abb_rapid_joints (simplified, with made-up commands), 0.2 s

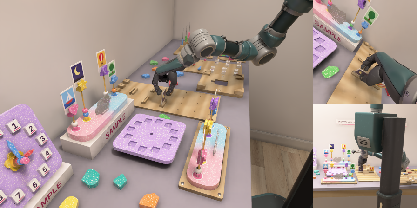R joints -2 30 -8 115 -1 -78 51, 477 -294 885, 6 -3 -100, 84 -54 7, 16, tips 15 31 124, 24 62 126, 6 62 126, -10 40 66, -22 39 59. Torso joints 801. Base. Camera 669 381 1255, -20 -83 -52, -97 23 1
MoveAbsJ [-2.4,30.1,-7.6,114.7,-1.0,-78.4,50.7], v10, fine, tool0;
g_MoveTo 16.3;
Set_thumb [14.6,31.0,124.2];
Set_index [23.9,62.1,125.6];
Set_middle [6.4,62.5,125.5];
Set_ring [-9.9,40.1,66.2];
Set_little [-21.6,39.3,59.1];
Set_torso [801.0];
Set_base [0.0,0.0,0.0];

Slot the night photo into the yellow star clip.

MoveAbsJ [-2.4,30.1,-7.4,114.7,-0.9,-78.7,50.7], v10, fine, tool0;
g_MoveTo 16.1;
Set_thumb [14.7,31.8,124.2];
Set_index [23.2,61.9,125.6];
Set_ring [-9.9,40.1,65.9];
Set_little [-21.4,39.3,59.1];
